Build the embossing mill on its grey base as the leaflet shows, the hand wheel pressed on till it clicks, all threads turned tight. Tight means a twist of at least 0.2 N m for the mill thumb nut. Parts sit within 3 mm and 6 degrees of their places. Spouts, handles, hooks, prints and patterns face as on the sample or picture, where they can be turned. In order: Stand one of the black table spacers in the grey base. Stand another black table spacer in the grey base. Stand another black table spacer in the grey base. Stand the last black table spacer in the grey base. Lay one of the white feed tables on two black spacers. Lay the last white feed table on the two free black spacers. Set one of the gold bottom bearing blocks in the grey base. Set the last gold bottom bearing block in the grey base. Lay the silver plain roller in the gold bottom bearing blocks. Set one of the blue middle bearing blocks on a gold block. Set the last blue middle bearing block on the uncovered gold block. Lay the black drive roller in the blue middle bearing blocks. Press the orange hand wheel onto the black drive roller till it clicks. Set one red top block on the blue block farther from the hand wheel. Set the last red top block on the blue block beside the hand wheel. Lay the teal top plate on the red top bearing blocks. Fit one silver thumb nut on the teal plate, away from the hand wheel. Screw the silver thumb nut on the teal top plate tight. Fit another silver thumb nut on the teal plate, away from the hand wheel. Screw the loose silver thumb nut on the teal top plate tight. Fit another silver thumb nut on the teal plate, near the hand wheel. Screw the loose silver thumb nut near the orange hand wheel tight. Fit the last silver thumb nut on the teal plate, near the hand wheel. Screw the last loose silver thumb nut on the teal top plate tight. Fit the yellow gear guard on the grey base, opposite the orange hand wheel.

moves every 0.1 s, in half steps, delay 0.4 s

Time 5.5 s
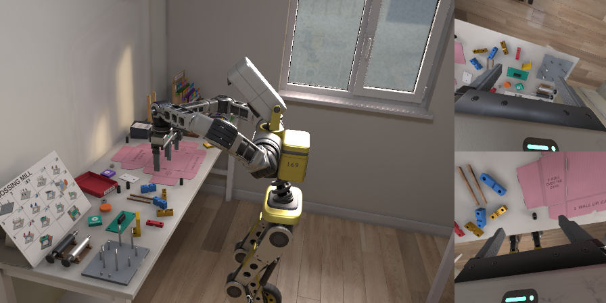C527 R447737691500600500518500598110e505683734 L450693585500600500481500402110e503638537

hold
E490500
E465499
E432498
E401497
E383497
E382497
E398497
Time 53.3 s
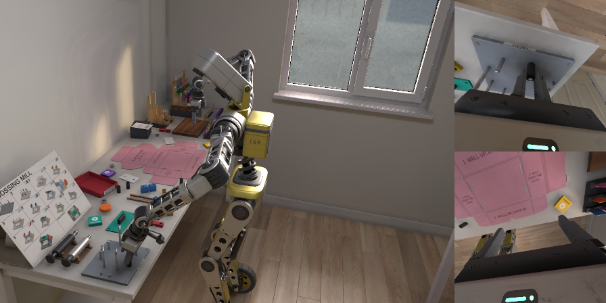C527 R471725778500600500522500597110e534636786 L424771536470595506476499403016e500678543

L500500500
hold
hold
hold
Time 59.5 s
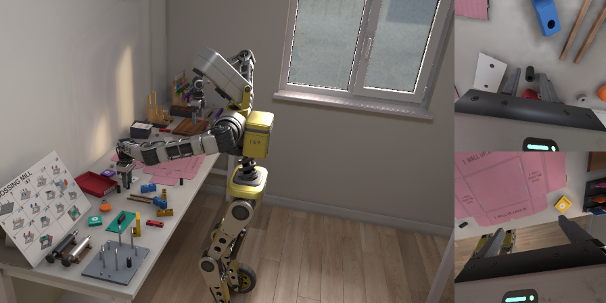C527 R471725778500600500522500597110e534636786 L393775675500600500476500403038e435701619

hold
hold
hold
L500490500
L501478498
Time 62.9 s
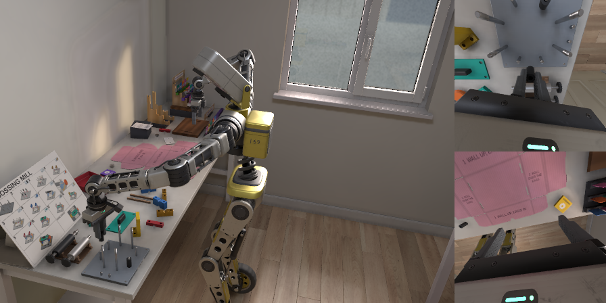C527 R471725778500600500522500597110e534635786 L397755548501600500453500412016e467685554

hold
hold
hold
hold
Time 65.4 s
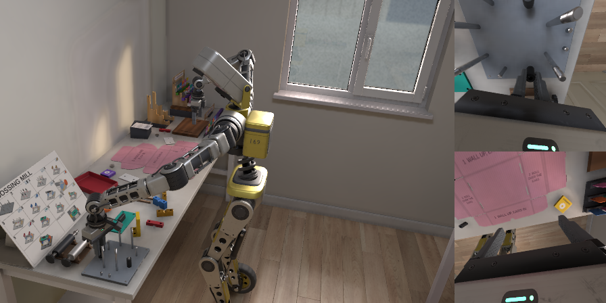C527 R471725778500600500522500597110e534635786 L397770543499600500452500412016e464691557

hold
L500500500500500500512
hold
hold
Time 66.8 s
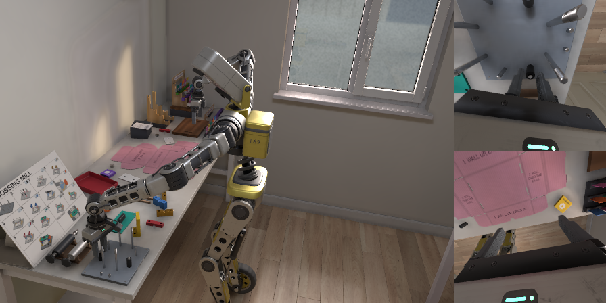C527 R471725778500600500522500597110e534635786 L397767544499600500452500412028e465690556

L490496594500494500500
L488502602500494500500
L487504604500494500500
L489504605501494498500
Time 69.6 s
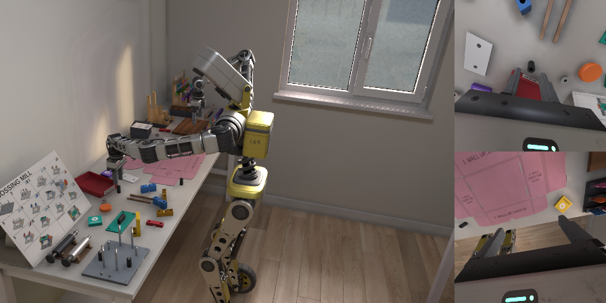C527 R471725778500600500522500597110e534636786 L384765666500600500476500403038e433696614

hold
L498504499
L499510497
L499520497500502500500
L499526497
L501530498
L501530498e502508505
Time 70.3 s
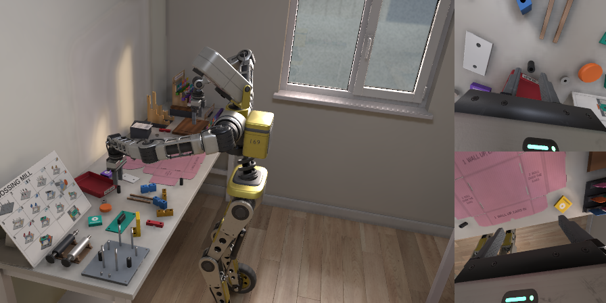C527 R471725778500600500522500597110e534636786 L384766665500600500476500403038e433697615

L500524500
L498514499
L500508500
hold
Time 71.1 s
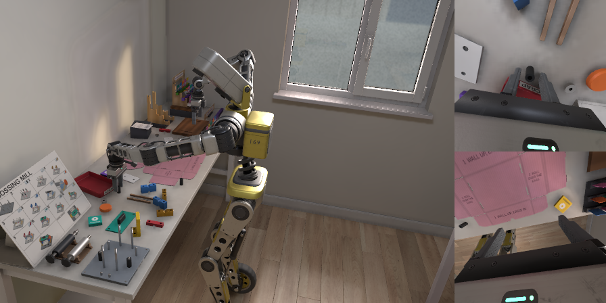C527 R471725778500600500522500597110e534636786 L384774665500600500475500403038e434700617

hold
L500500500
hold
hold
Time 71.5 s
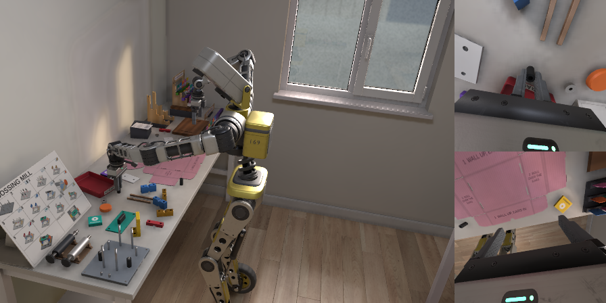C527 R471725778500600500522500597110e534636786 L384774665499600500475500403017e434700617

L500490500
L501480498
L501464494
L503454486
L507448468
L513446448
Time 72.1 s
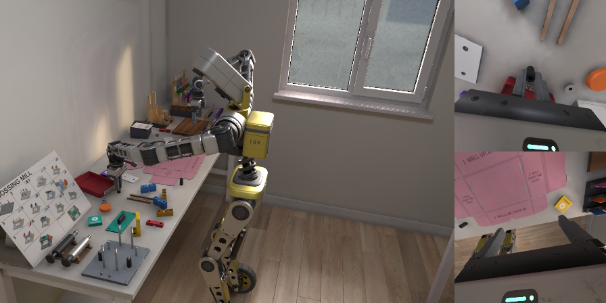C527 R471725778500600500522500597110e534636786 L384773665500600500475500403017e434699616

L516452429
L520458416e518472412
L523462411e525474412
L524462409e528476418
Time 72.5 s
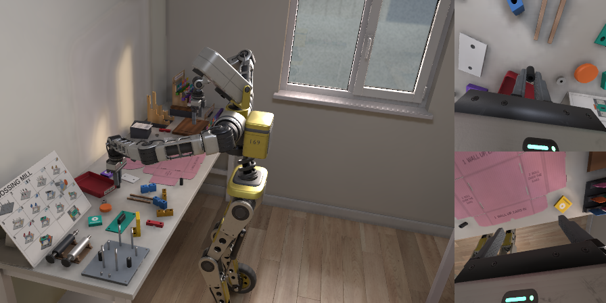C527 R471725778500600500522500597110e534636786 L385764661499600500475500403017e433695609

L522464408e536476420
L521462410500498500500
L521462410
L521464410
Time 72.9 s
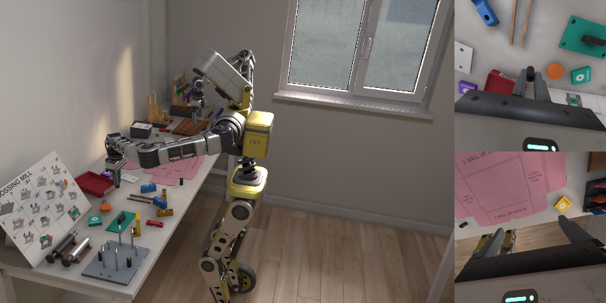C527 R471725778500600500522500597110e534636786 L390753641499600500475500403017e439688585

L518468421
L515474436
L512482454
L507488472
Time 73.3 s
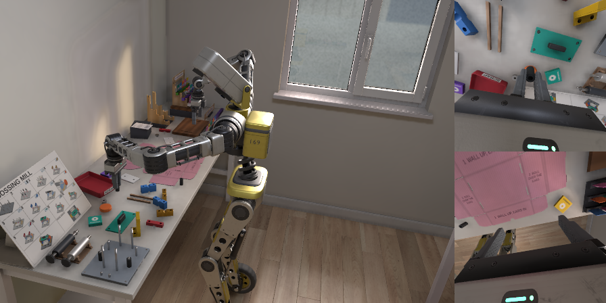C527 R471725778500600500522500597110e534636786 L395745621499600500476500403017e449684569

L502494487
hold
hold
hold
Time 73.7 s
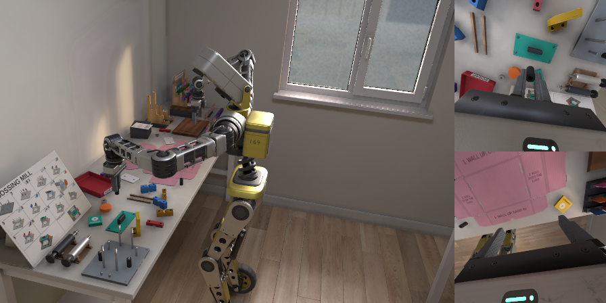C527 R471725778500600500522500597110e534636786 L398740609499600500476500403017e455683564

B500500505
B500500518
L501502498 B500500536
L502502496 B500500550
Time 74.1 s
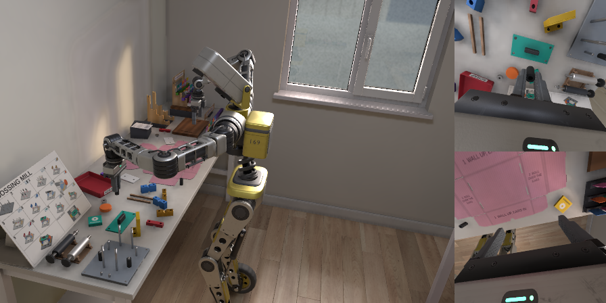C527 R471725778500600500522500597110e534636786 L398739607499600500476500403017e455682563

R499500497 B500500557
R498500499 L501500498 B500500556
B500500548
B500500533
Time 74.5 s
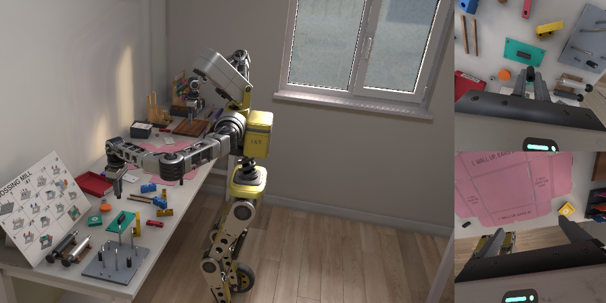C527 R461725771500600500513500599110e522636786 L405740594499600500486500401017e466682556

L499498502 B500500515
R503500503 L497498503498500499500
hold
R500500500
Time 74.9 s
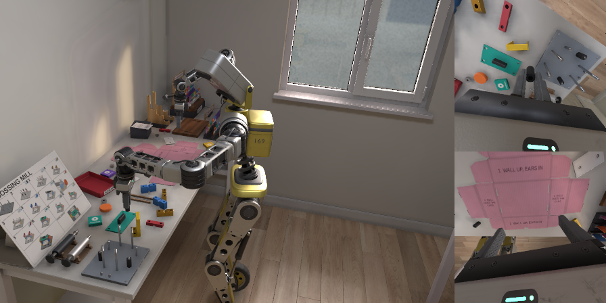C527 R446725760500600500498500600110e505636784 L417740576499600500501500400017e484682547

L500502500
hold
hold
hold
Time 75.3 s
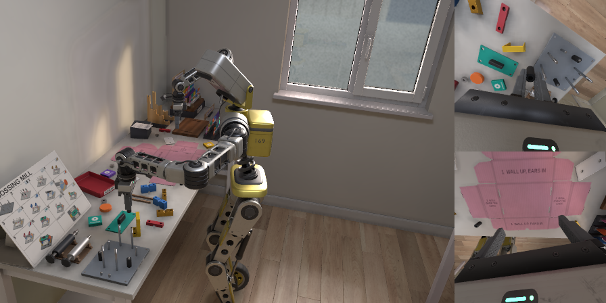C527 R446725760500600500498500600110e505636784 L417739577500600499501499400017e484682548

E493500
E471500
E439500
E407500
E387500
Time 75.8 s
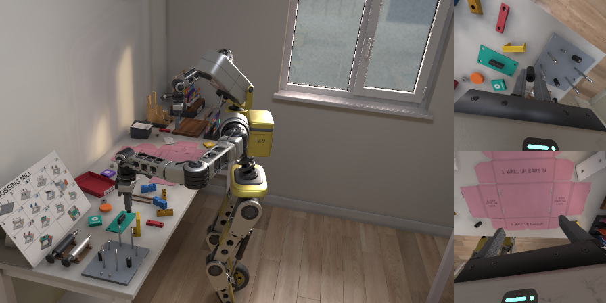C527 R446725760500600500498500600110e505636784 L417740577500600499501499400017e484683548

E384500
E399500
E430500
hold
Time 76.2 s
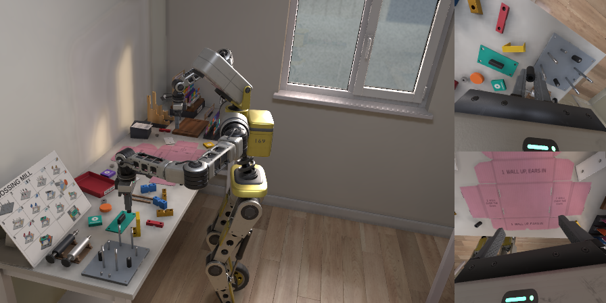C527 R446725760500600500498500600110e505636784 L417740577500600499501499400017e484683548

hold
hold
hold
hold
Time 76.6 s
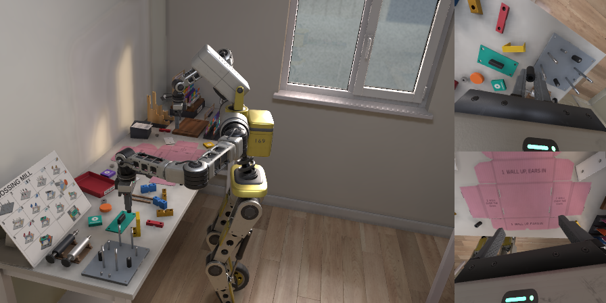C527 R446725760500600500498500600110e505636784 L418740577500600499501499400017e484683548

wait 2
L502496496
L504492490
L512492474
L520498456
L530508436
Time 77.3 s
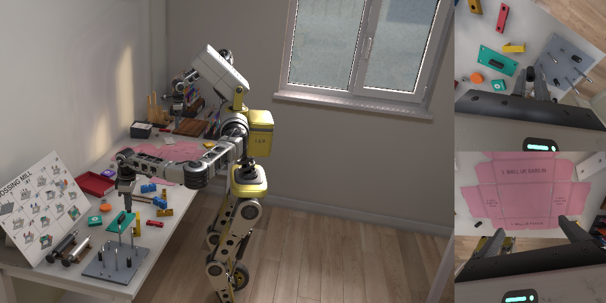C527 R446725760500600500498500600110e505636784 L417740577500600499501499400017e484683548

L536518422
L534526422
L530536432
L522546452
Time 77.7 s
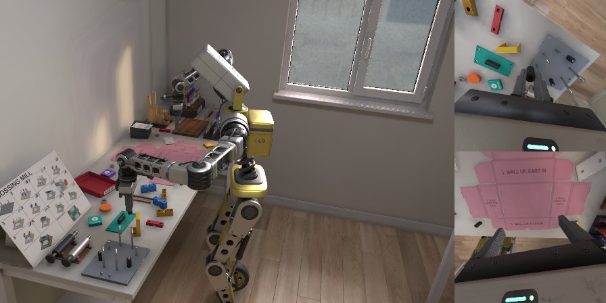C527 R446725760500600500498500600110e505636784 L421739569500600500501500400017e490682544

L514554470
L506554486
L502548496500498502500
L500534500
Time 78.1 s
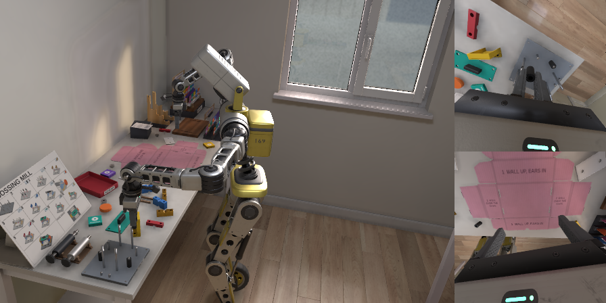C527 R446725760500600500498500600110e505636784 L427744555500600500501500400017e498683542

L500520500
L500510500
hold
hold
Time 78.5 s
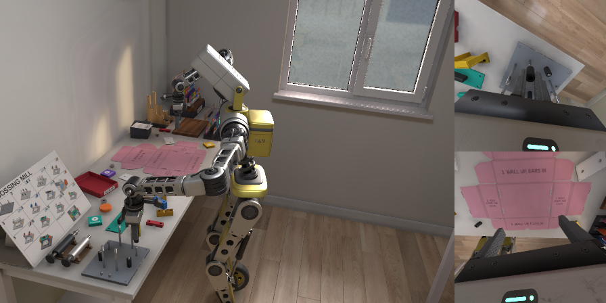C527 R446725760500600500498500600110e505636784 L429757550499600500502500400017e499685542

hold
hold
hold
hold
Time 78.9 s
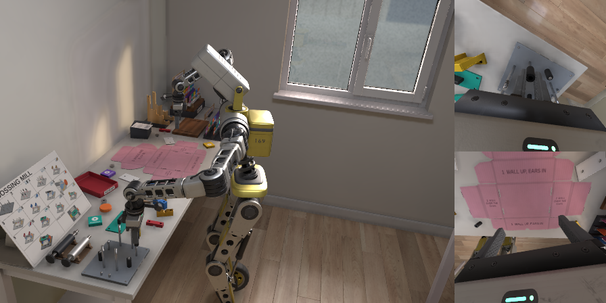C527 R446725760500600500498500600110e505636784 L429758550499600500502500400017e499686542

L498502502
L496504502500502500500
L496508500
L498510500
L498512500
L500512500
L500510500
L500508500
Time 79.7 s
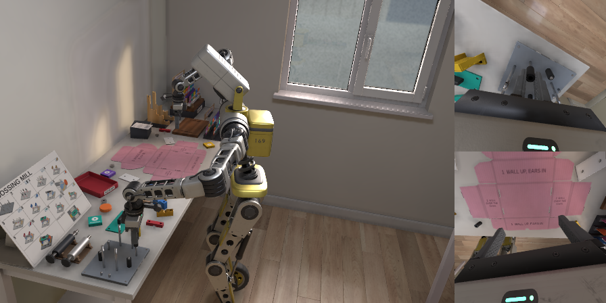C527 R446725760500600500498500600110e505636784 L429760551499600500501500400017e498686542

hold
hold
L500500500
hold
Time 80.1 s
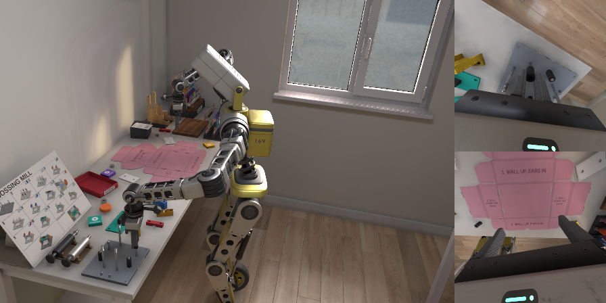C527 R446725760500600500498500600110e505636784 L428762551499600500501500400017e498687542

hold
L500506500
L500516500
L500526500
L500532500
L502532500e488504504
L500526500
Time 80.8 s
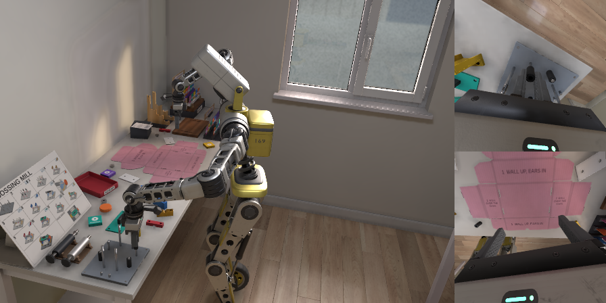C527 R446725760500600500498500600110e505636784 L428763551499600500501500400017e497687542

L500516500500498500500
L500508500
L500502500
hold
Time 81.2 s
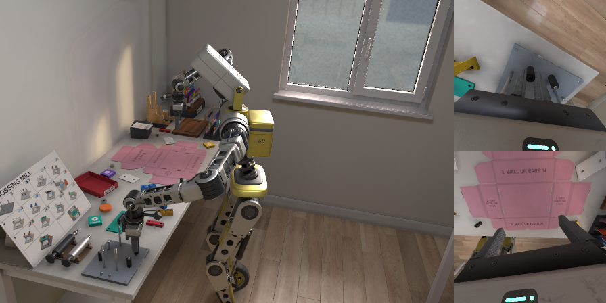C527 R446725760500600500498500600110e505636784 L429769551499600500501500400017e496688543

hold
L500502500500500500511
hold
L500500500
hold
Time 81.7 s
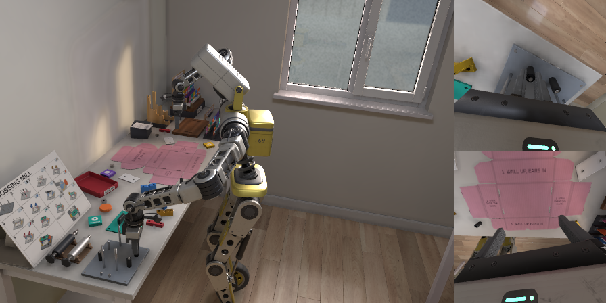C527 R446725760500600500498500600110e505635784 L429772551499600500502500400017e495689543

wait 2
L500490500
L500480502
L502468508
L504460516
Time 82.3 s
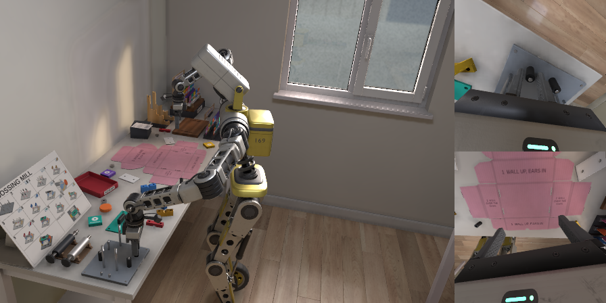C527 R446725760500600500498500600110e505635784 L429772551499600500502500400028e495689543

L506462534
L510470556500500500510
L516484576
L520496590
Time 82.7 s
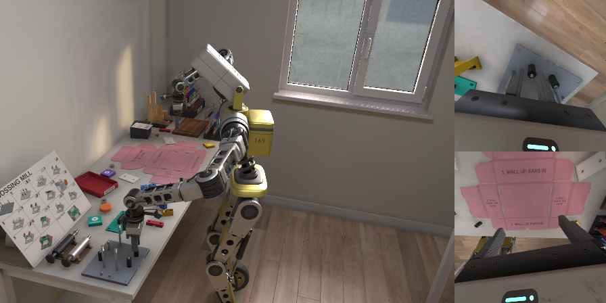C527 R446725760500600500498500600110e505635784 L429765552499600500502500400028e497687542

L520502598
L520504600e472506510
L520504600e464506514
L520504600e458508518
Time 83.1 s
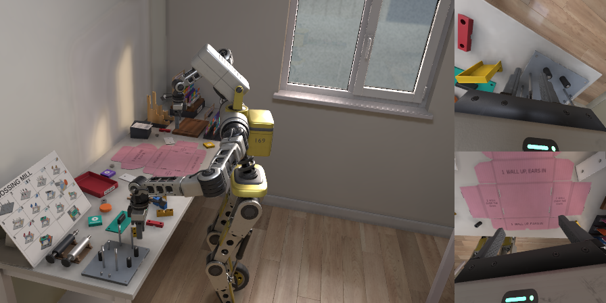C527 R446725760500600500498500600110e505635784 L432761568499600499502499400038e497686542

L520504600e454512522
L520504600e450520528
L520504600e446522534
L520504600e442522540
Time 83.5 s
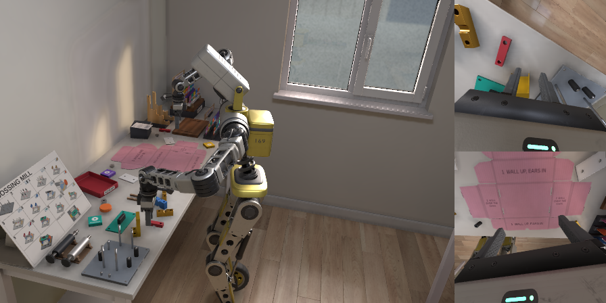C527 R446725760500600500498500600110e505636784 L436762588499600499502499400038e492688544

L520504600e440522546
L520504600e438520554
L520502600e440524562
L520502598e444526566
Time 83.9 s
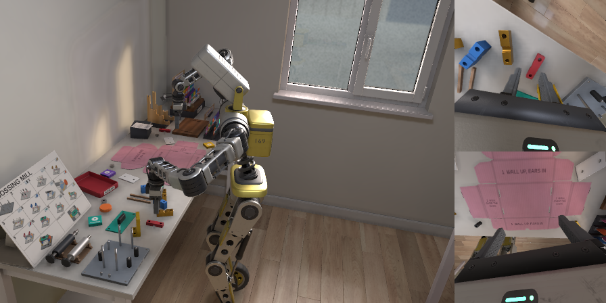C527 R446725760500600500498500600110e505636784 L441763610499600499502499400038e481691550

L520504598502500498500e446524574
L520504600
L520502600
L520502600
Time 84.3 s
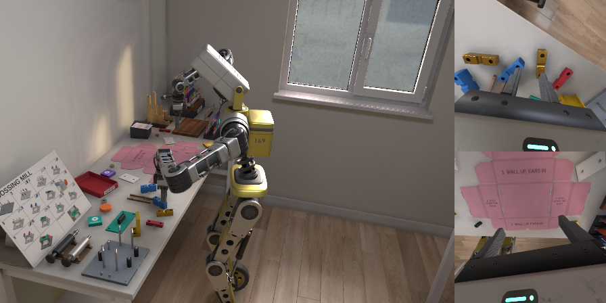C527 R446725760500600500498500600110e505636784 L446763635499600499502499400038e464698566

L520504600
L520504600
L520502598e480510598
L520502596
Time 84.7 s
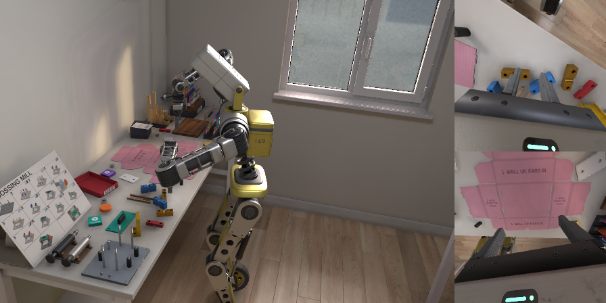C527 R446725760500600500498500600110e505636784 L450764654500600500502500400038e456702580

L518502586
L516502572
L510502550
L506502530
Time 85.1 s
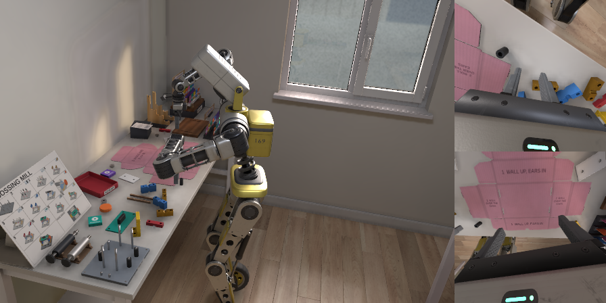C527 R446725760500600500498500600110e505636784 L454765676500600500502500400038e450706602

L502500514
hold
hold
hold
